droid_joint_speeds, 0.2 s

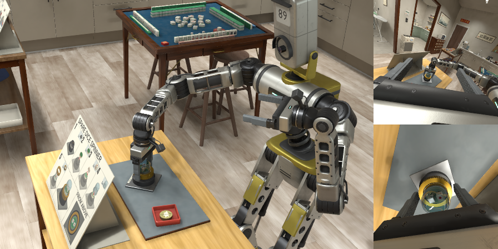R joints 73 35 -77 71 -104 88 -87, 544 -233 61, 0 0 -100, 86 51 0, 85. L joints 48 32 13 122 -83 84 3, 399 171 467, 44 -90 -7, -89 -44 13, 110. Torso joints 401. Base. Camera 1347 1124 1155, -52 -70 -49, -81 58 3

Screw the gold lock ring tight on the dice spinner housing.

[0.07, 0.02, -0.12, 0.02, 0.07, -0.06, -2.06, 0.23, 0.00, 0.00, 0.00, 0.00, 0.00, 0.00, 0.00, 0.00, 0.000, 0.000, 0.000, 0.00]
